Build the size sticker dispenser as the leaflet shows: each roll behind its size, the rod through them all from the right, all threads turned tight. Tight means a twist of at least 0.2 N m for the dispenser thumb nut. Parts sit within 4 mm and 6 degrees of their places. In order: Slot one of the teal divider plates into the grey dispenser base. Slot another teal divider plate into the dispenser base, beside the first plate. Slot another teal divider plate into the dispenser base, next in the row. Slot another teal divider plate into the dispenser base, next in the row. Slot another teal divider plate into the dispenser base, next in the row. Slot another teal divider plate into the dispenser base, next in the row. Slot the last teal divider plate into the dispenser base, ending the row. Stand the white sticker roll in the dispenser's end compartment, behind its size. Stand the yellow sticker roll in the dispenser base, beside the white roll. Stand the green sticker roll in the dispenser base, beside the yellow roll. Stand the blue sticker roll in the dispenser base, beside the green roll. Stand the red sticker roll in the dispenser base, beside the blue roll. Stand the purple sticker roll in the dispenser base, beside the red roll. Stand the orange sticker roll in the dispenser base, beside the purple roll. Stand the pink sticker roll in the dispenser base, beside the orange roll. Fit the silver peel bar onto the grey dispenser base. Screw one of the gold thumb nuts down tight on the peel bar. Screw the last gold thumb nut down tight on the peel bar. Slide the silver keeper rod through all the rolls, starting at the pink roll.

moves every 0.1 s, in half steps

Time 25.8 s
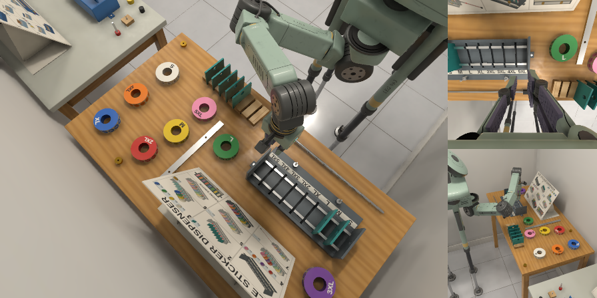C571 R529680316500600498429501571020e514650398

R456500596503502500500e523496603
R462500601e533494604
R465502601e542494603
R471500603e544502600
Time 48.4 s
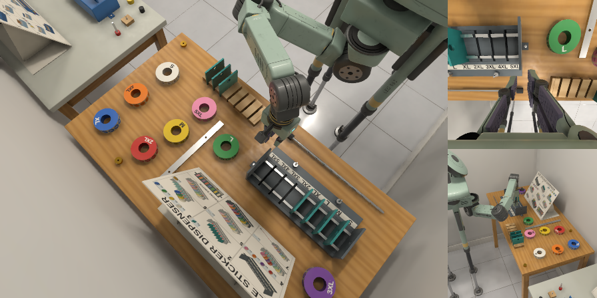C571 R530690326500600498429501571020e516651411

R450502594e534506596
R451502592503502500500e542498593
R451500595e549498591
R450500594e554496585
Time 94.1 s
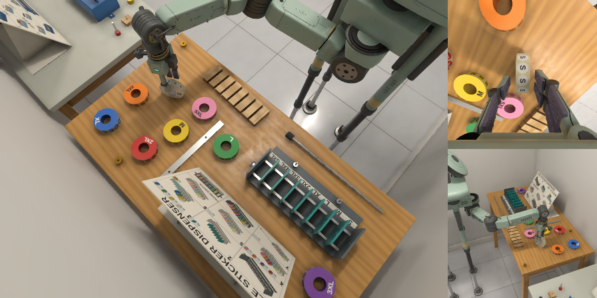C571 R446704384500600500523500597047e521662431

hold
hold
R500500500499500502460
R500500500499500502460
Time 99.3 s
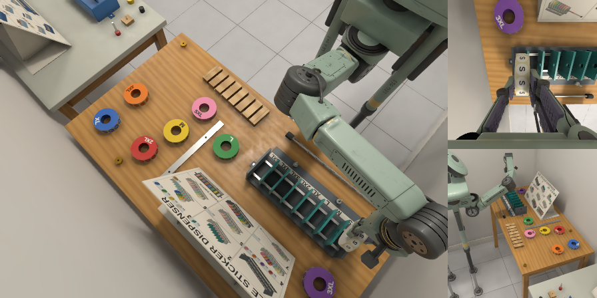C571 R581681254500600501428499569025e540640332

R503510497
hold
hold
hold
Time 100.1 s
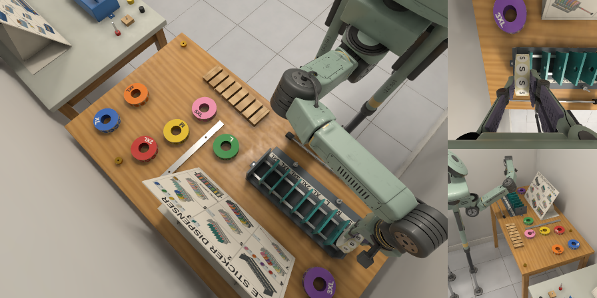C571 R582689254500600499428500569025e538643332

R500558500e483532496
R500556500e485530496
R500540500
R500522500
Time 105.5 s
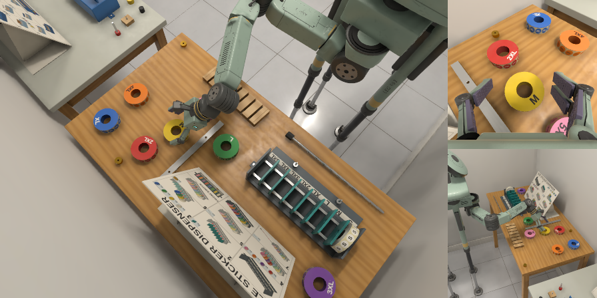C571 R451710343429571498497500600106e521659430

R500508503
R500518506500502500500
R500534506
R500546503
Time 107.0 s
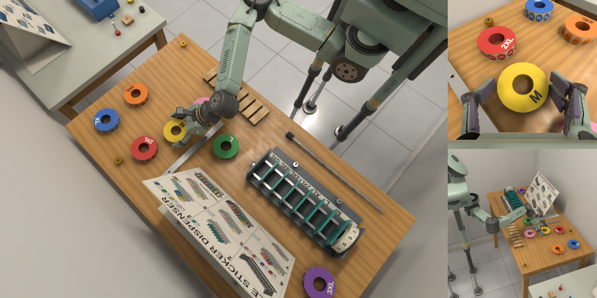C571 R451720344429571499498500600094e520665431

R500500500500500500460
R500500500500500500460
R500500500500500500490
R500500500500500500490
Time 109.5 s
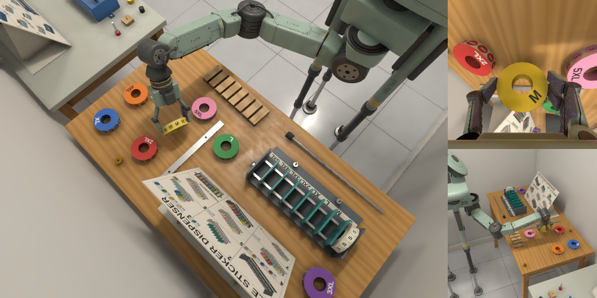C571 R450710347509588454584518551089e516680426

R497494503468532460500
R496496505474526465500
R497498503481518473500
R499508502487512484500
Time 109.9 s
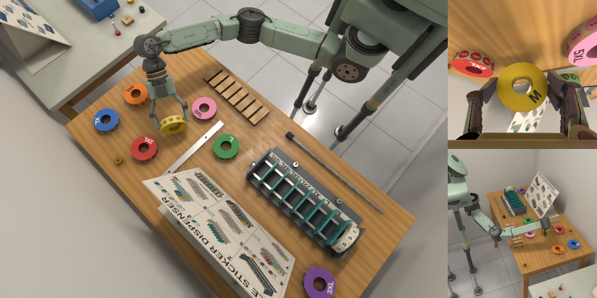C571 R450709348520573434595502531089e516687427

R500516500
R500512500498502499500
hold
hold
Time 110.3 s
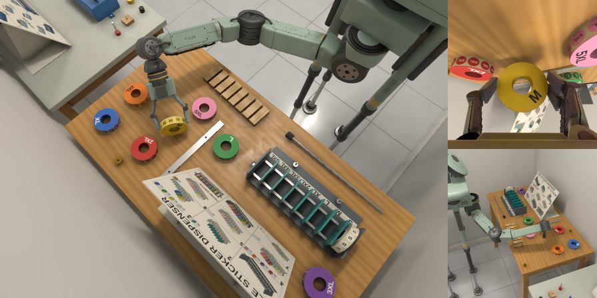C571 R450711348520571432596500528089e517690428

hold
R500508500
R500514500
R500518500
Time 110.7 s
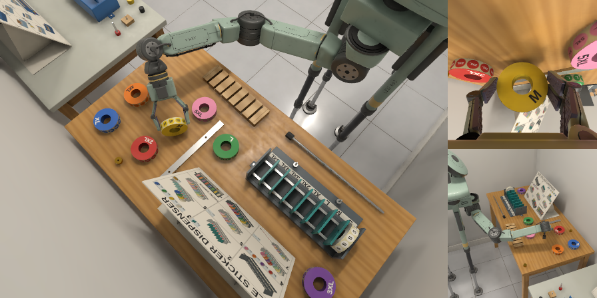C571 R450713348520571432596500528089e517690428

R500518500502500501517
hold
R500502500
hold
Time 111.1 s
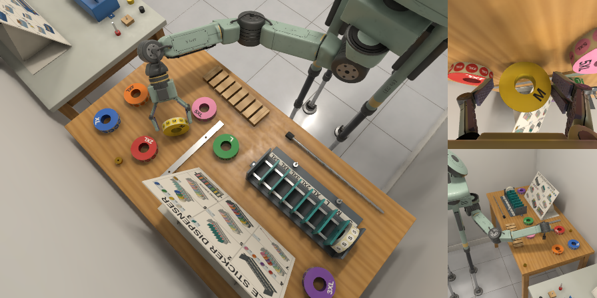C571 R450715348519571432596500528106e517691428

hold
hold
hold
hold
R500488503
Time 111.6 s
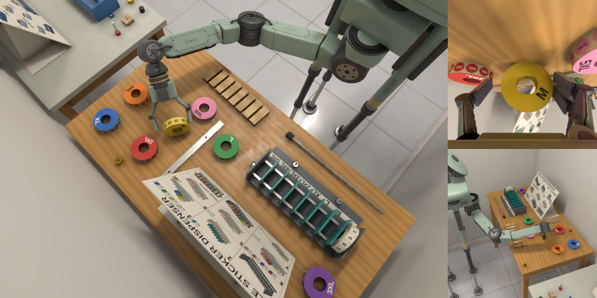C571 R450715348519571433596500528106e517691428

R499472507
R498454509502496501500
R498446509503490503500
R499458504507478511500
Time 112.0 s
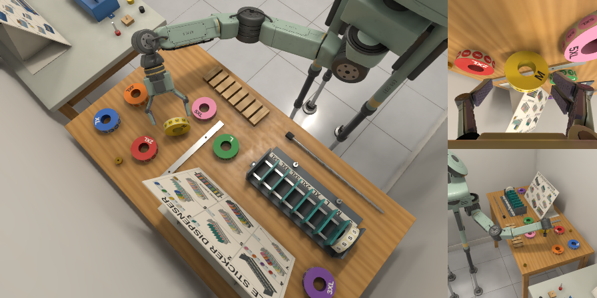C571 R449705350522573435594502534106e516686427

R503476500509466518500
R504486495512456523500
R506486492518444528500
R506486492518440531500
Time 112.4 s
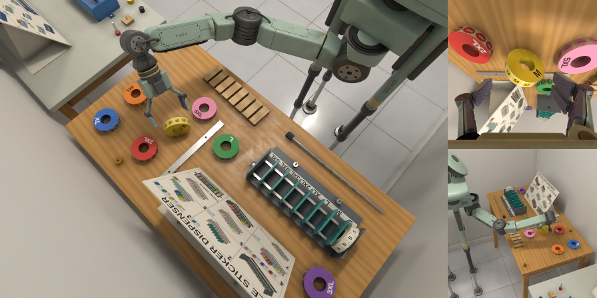C571 R450702348528583452574513566106e512677417

R506486492518438531500
R505488494518438531500e497446463
R505486491519436534500e502436473
R505484491519438534500e505446481
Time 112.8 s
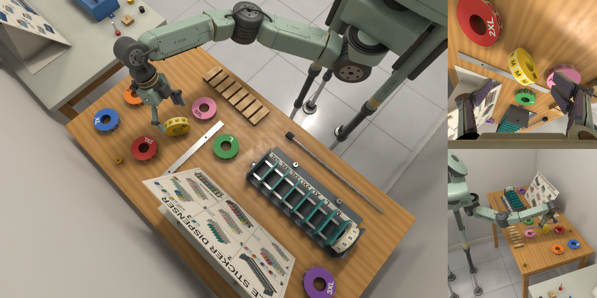C571 R451699347524594474537516592106e511665409

R505486494518440531460e506462487
R502488494517442530460e505472494
R504486493515444528460e506474500
R502488494512456523460e506476502
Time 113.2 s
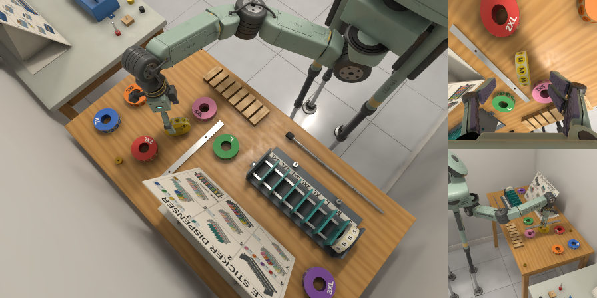C571 R452696345507600495486505599092e512658407

R501494496510468516460e508488506
R501502498507480511460
R501508498503490505467
hold
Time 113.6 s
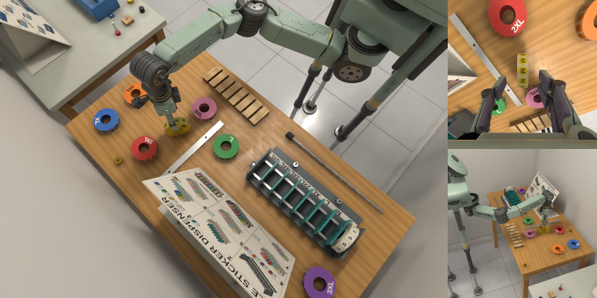C571 R453696345500600500473500596057e513657408

hold
hold
R500500500
R500502500
R502508501
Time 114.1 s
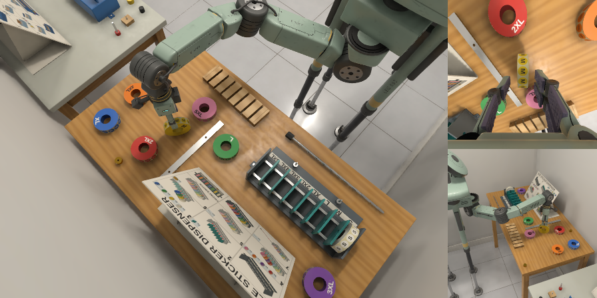C571 R453696345500600500473500596046e513657408

R503516503
R504528501500498500500
R503538500
R500534500
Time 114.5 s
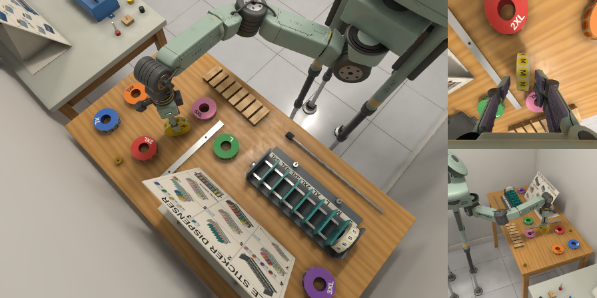C571 R453701345500600500472500596046e513660410

R500522500
R500510500
hold
hold
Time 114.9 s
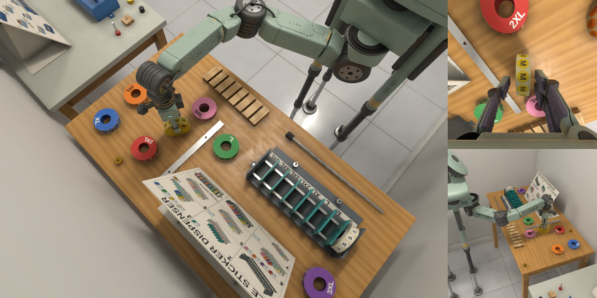C571 R453705345500600500472500596046e513661411

R500500500500500500460
R500500500500500500460
R500500500500500500460
R500500500500500500460
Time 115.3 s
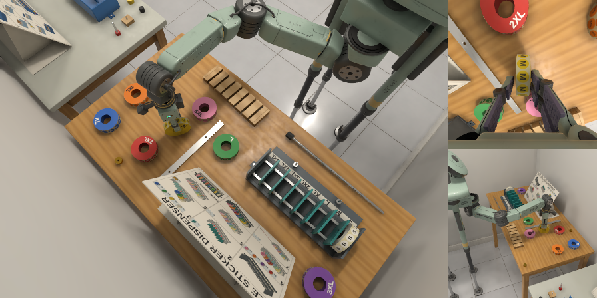C571 R453705345500600500472500596029e513661411

hold
hold
hold
hold
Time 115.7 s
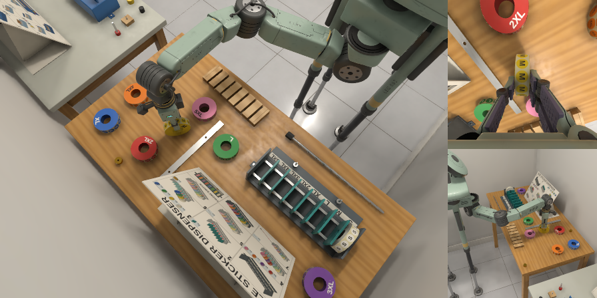C571 R453705345500600500472500596025e513661411

hold
hold
hold
hold
R500484500
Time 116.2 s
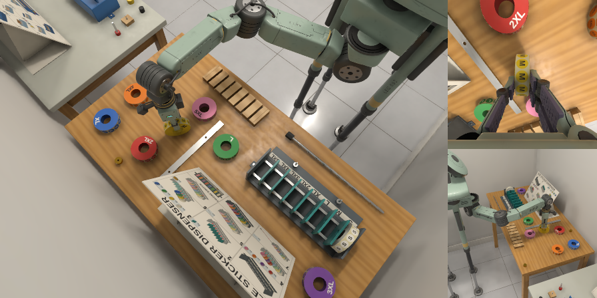C571 R453705345500600500472500596024e513661411

R504470498
R522460487500498500500
R540460471500494500500
R560458456500492500500
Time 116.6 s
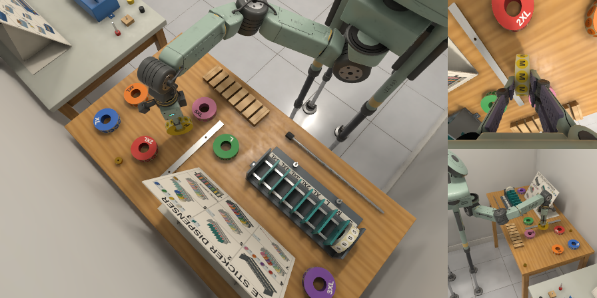C571 R458698342500600500470500595024e514657410

R576458447500490500500
R586456441498488499500
R586456441500490497500
R584456440500490497500
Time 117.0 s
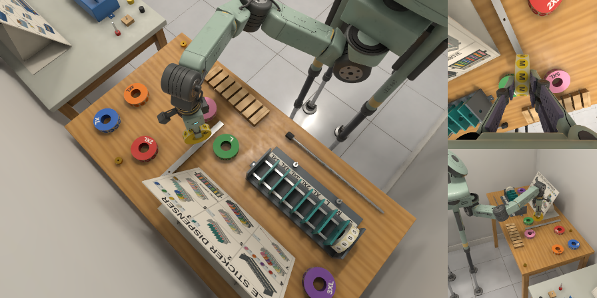C571 R475689330500600500463500593024e515651408

R586456439500488500500
R586458439500488500500
R583462442500490497500
R584466440500490497500
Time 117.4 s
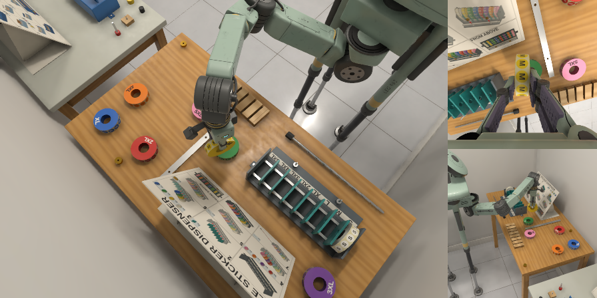C571 R494680317500600500455500589024e516645401

R588470438500488500500
R590476437500488500500
R588482438498488499500
R590486437498488499500
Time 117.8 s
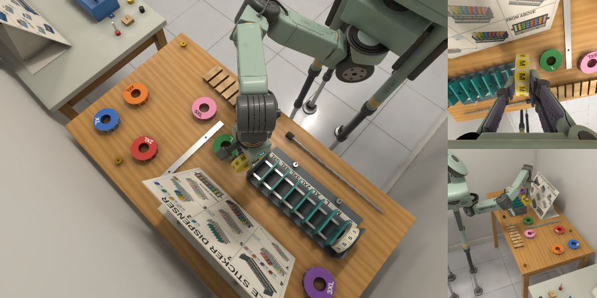C571 R511675305500600500449500586024e518640389

R590490437500490500500
R591498435500490500500
R590504437498488499500
R590506437498488499500e503516424
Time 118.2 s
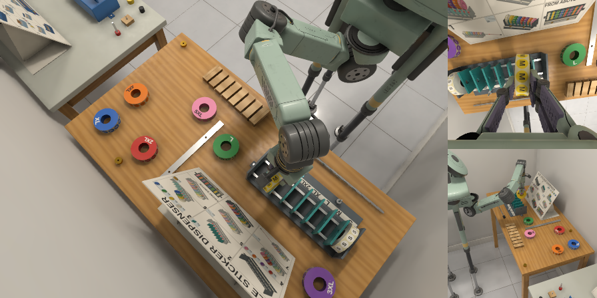C571 R534674289500600500440500580024e520636375

R591510435498488499500e502528413
R590516437500490500500e513518417
R588516438500490500500
R592514437498488499500
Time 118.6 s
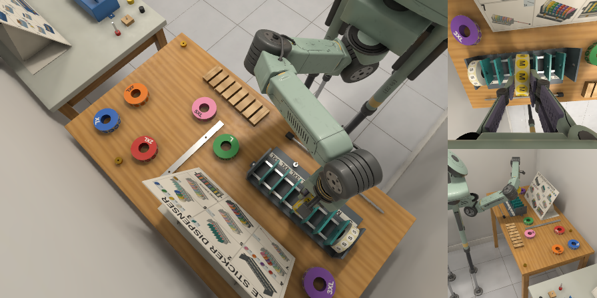C571 R554676275500600501434499575024e523640357

R588516438498488499500
R579514443498490499500
R563512456499494502500
R540514471497496500500
